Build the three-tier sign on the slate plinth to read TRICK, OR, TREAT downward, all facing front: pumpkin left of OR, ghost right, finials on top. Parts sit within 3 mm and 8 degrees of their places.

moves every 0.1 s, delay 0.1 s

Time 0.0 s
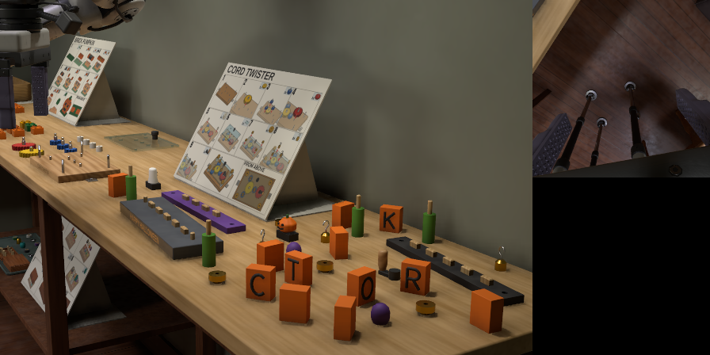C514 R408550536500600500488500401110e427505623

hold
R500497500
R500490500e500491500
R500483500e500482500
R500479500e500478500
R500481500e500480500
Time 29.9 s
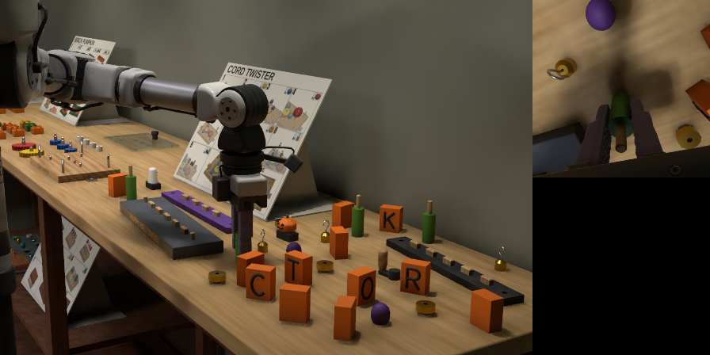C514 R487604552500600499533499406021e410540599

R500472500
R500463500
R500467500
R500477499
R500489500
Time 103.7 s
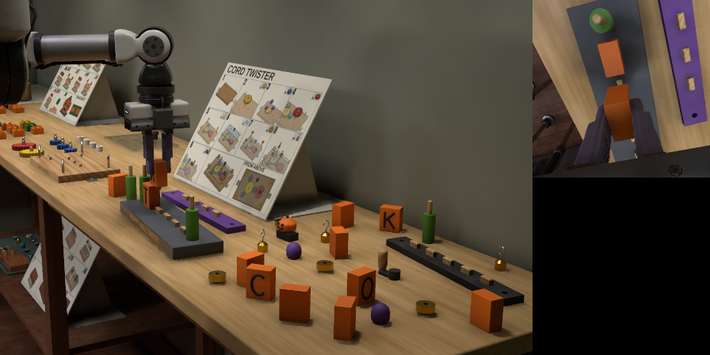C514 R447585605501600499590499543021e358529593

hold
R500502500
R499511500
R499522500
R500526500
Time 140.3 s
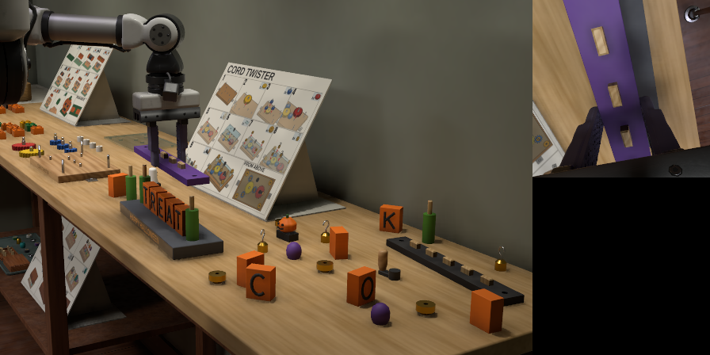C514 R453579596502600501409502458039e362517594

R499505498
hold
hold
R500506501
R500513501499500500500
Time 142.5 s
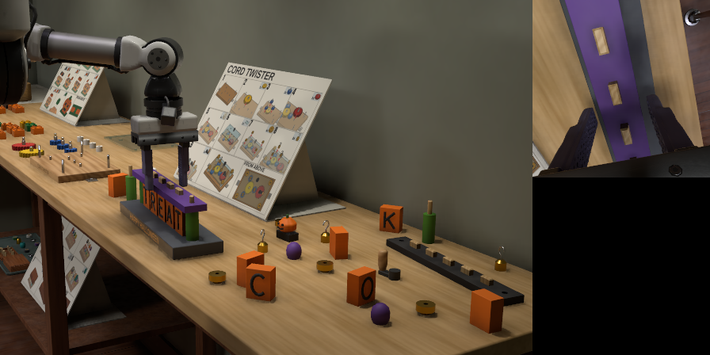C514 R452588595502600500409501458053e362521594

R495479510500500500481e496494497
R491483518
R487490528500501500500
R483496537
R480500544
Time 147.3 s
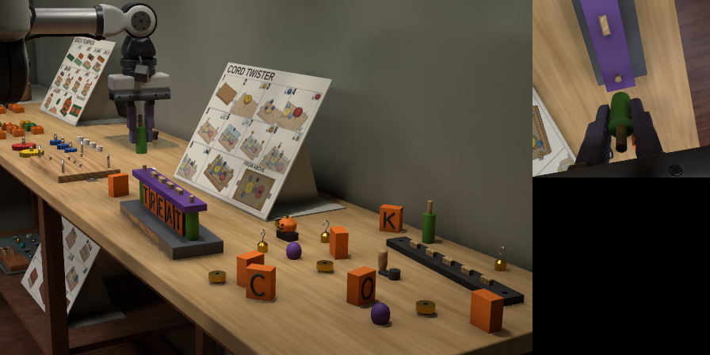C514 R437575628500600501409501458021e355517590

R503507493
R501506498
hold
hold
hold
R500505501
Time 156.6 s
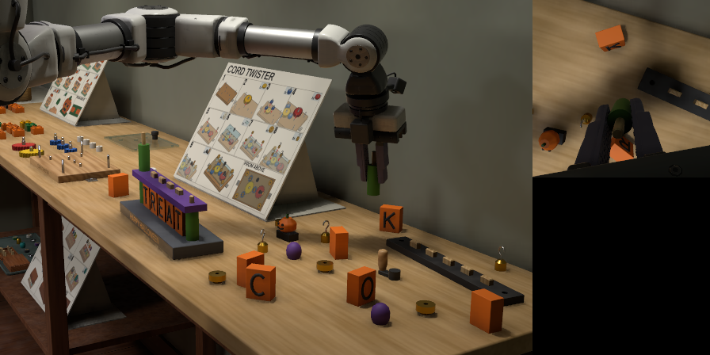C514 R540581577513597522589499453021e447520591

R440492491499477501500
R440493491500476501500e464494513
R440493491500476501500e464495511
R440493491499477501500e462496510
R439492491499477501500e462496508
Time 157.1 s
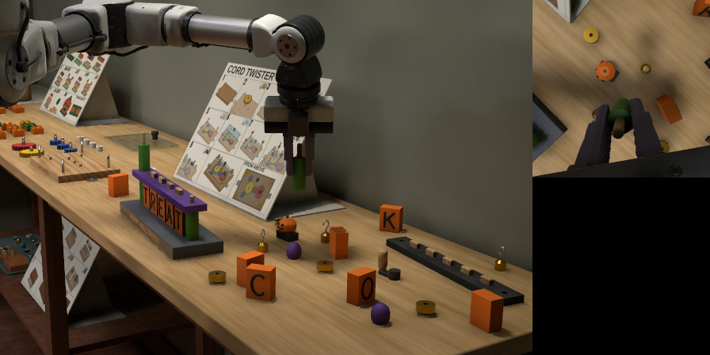C514 R508577572503597525600499495021e427516600

R439492490499478501500e459490506
R441493491500480501500e457476502
R444495491500482501500e459477499
R453499492499486501500e465487498
R465503494499490501500e471497500
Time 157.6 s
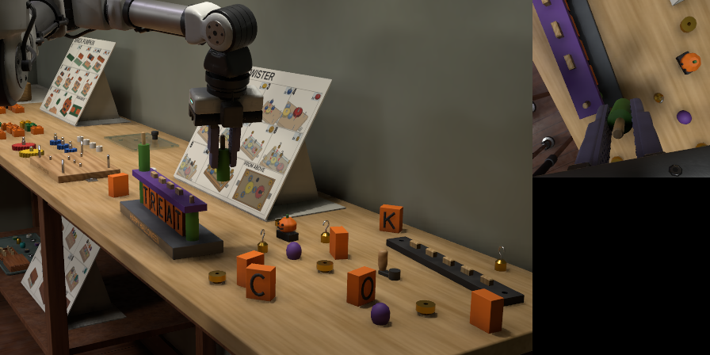C514 R475573568493597524594499533021e404508602

R480507496499494501500
R492509498500497500500
R497506499500499500500
R499502500
hold
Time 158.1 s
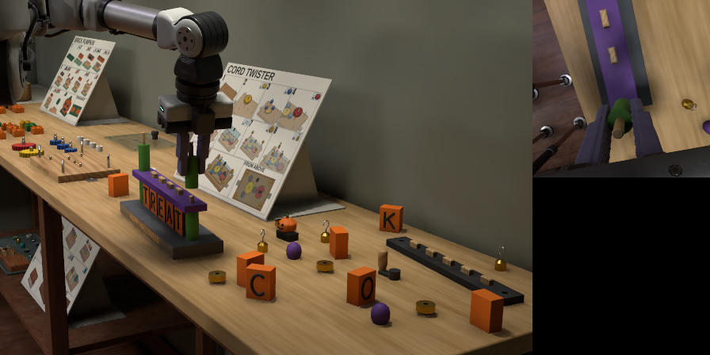C514 R465576566490597523591499542021e397508602

hold
R500505500
R500511500
R501512501
R501510500
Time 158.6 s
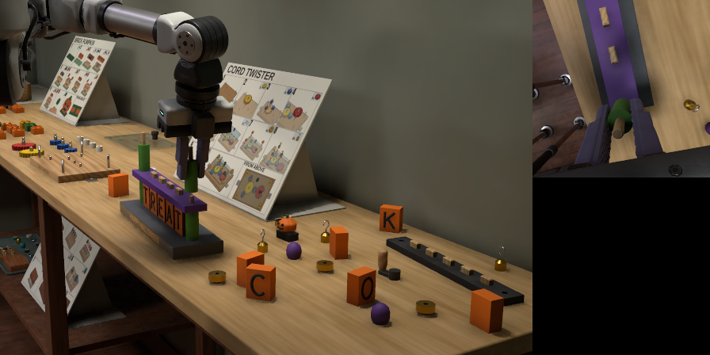C514 R465578566490597523591500542021e397509602

R500509500
R500508500
R500505500
hold
hold
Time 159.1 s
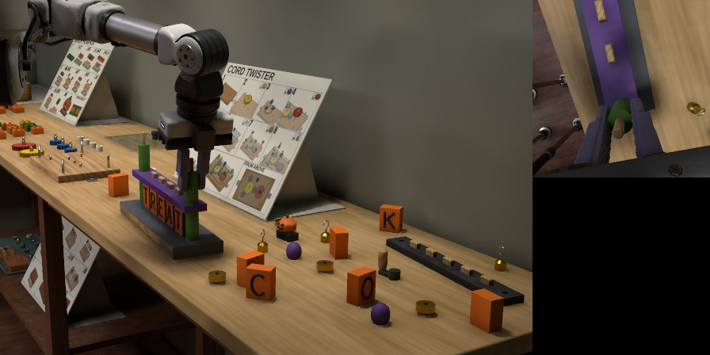C514 R465582566490597523591500542021e398511602

R500501500500500500514
hold
hold
hold
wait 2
R500495500
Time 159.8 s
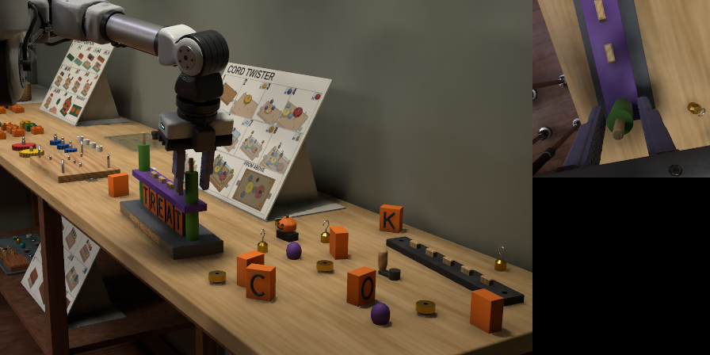C514 R465583566490597523591500542035e398511602

R500486500
R500475500
R500463500
R503463502499499500500
R509473504498498499500
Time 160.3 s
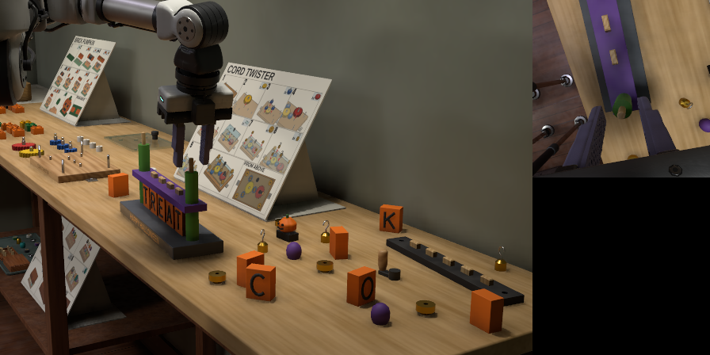C514 R465570566490597523591499542035e396506601

R519488508497498498500
R529502513496497498500
R538514518494495497511
R546524522493494496500
R550529523492494495500e527531505
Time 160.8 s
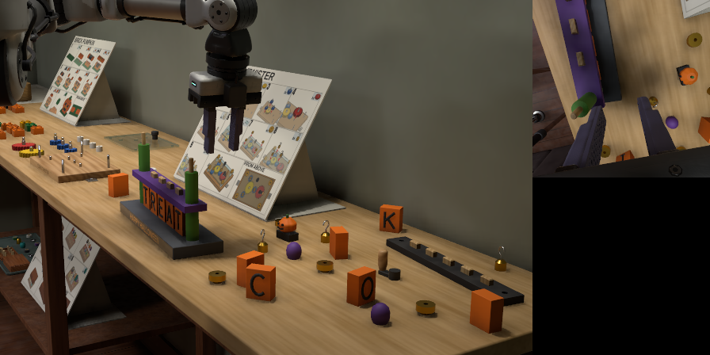C514 R480569573493599514587500549035e401507601

R551531523492494495500
R547531521493494495500
R539529518495495495500
R526525513497497496500
R513519506
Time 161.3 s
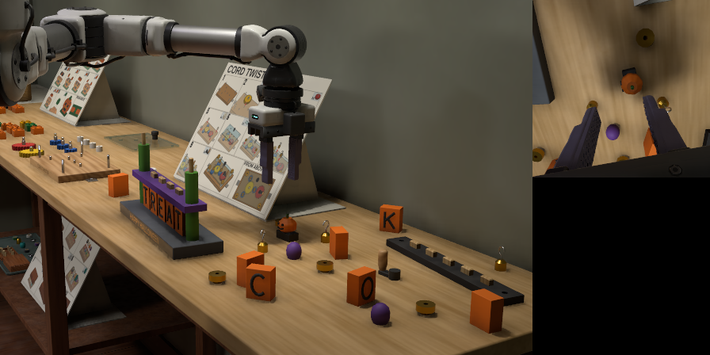C514 R505585584499600500582501557046e416522602

R504512501
R501505500
hold
hold
R500508500
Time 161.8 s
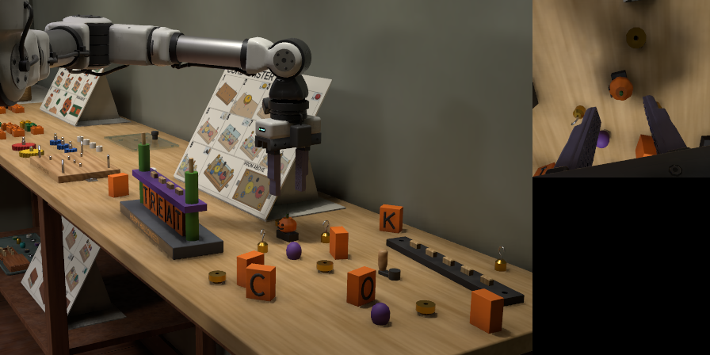C514 R507589584501600499582500558046e418525602

R500518500
R500529500
R500536500
R500531500
R500520500
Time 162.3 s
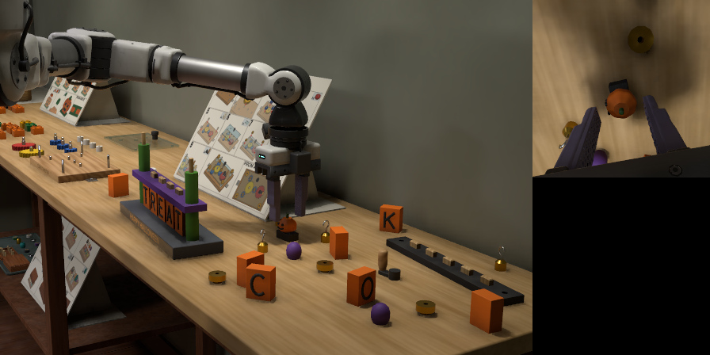C514 R507602584501600499582500558046e419531602

R500509500
R500502500
hold
R500500500500499500460
R500500500500499500460
R500500500500500500460
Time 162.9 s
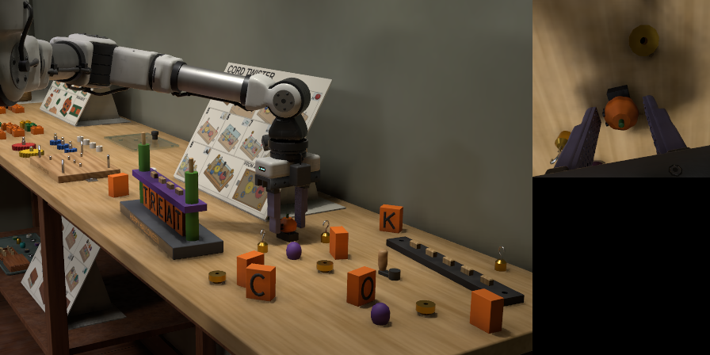C514 R507606584501600499581500559046e419533602

R500500500500500500460
hold
hold
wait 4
R500492500
R500483500
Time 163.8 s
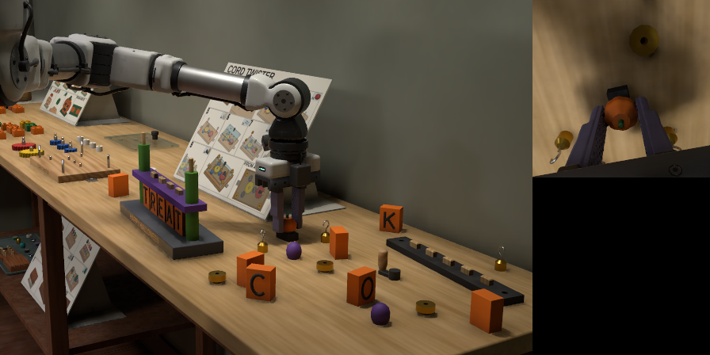C514 R507606584501600499581500559032e419533602

R500472500
R498466501500501500500
R492468503
R485472506499502500500e484490504
R475475511499502500500
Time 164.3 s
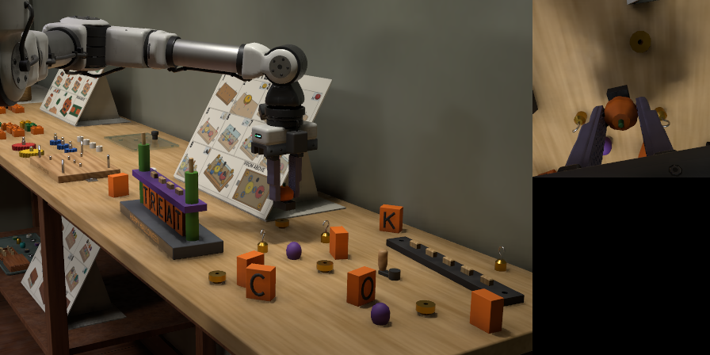C514 R504590585501600500582499557032e416526603

R465478515500503500500
R456480518500504500500
R451481520500504500500
R449482521500504501500
R448482521499504501500
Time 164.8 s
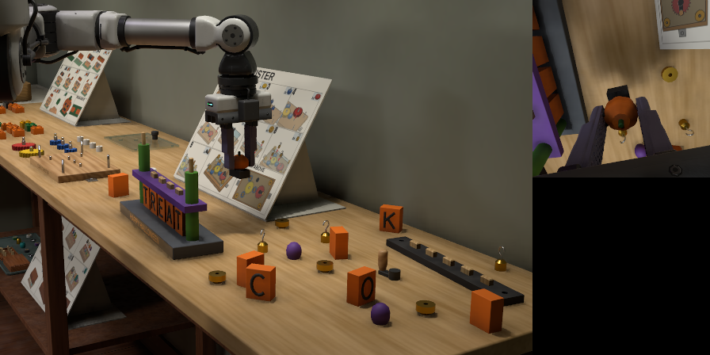C514 R482578595502600500585498552032e395520603

R448483521499504501500e449496488
R449483521500504500500e451498485
R451484520500504500500
R454486519500503501500
R463493515500502501500
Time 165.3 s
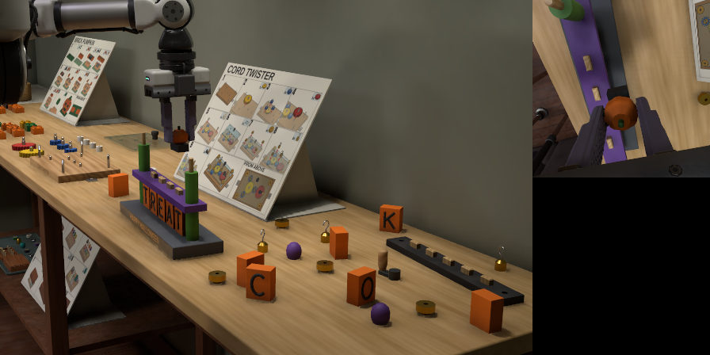C514 R455569606502600499589498545032e367518596

R473499511
R485504507500501500500
R494507503
R499506501
hold
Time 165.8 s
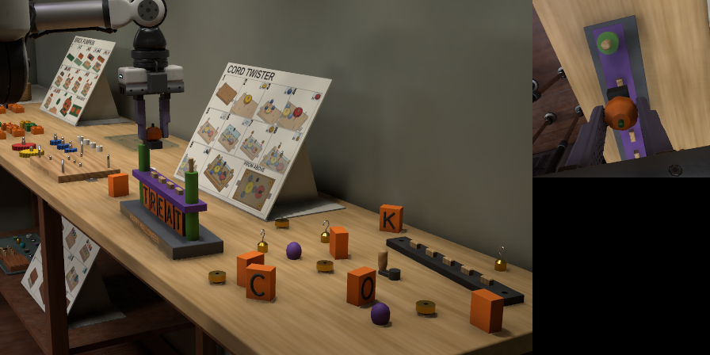C514 R445570610502600499590499543032e356518591

hold
hold
R500511500501501500500
R500522500501502500500
R500527500
R500525500
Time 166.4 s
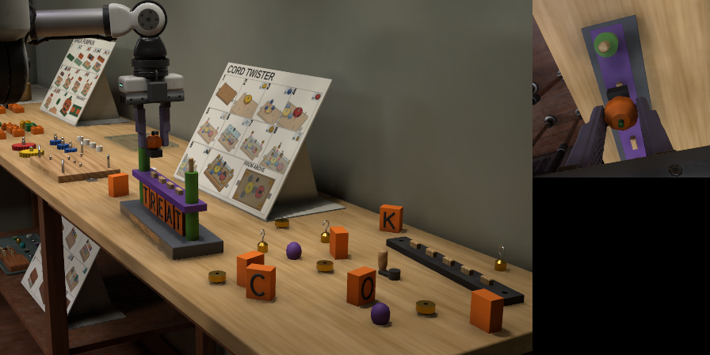C514 R445575610502600500591498542032e356521591

R500519500501500500500
R500513500
R500507500
hold
hold
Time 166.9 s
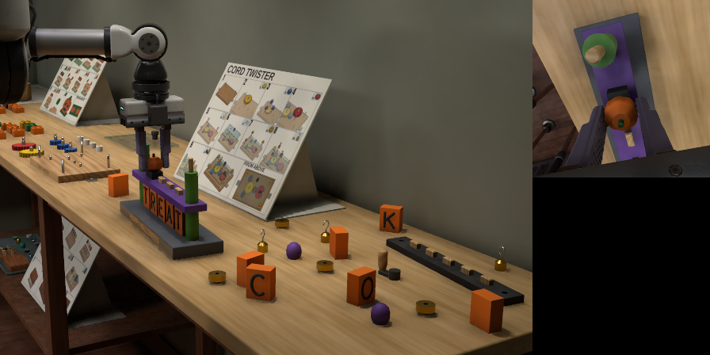C514 R445584610502600501591498542032e356525591

R500501500500500500513
hold
hold
hold
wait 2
R500495500
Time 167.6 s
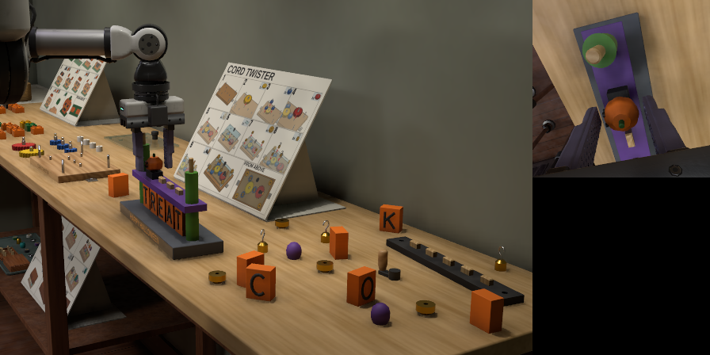C514 R445584610502600501591498542045e356525591

R500488500
R501479499500499500500
R502471497500497500500
R509472490500493500489
R519480478499489500500
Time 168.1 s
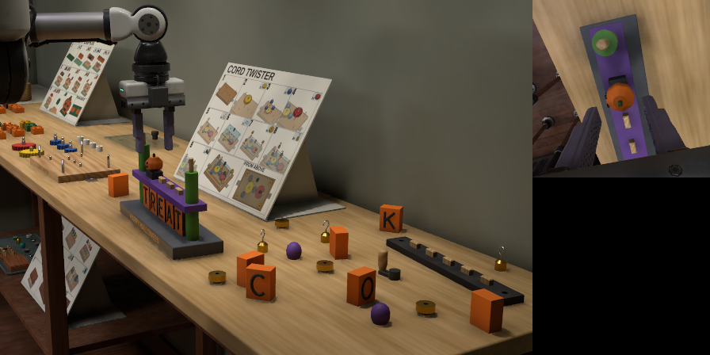C514 R446574609502600501589498545045e356520591

R529490467499485500500
R535499461500481500500
R538505457500479500500
R539507456500477500500e542497515
R538507457499476500500
